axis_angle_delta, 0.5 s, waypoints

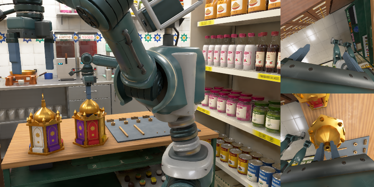R 539 -307 261, 0 -1 -100, 61 -79 0, 20. L 305 359 484, 0 0 -100, 0 -100 0, 110. Base. Camera -164 897 538, 31 -93 -19, -95 -32 -1

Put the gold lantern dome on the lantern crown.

right position: 0.0 0.1 -1.4; rotation: -0.66 0.74 -0.10 0.1; gripper: 0.0
left position: 0.0 0.0 0.0
base: 0.0 0.0 0.0
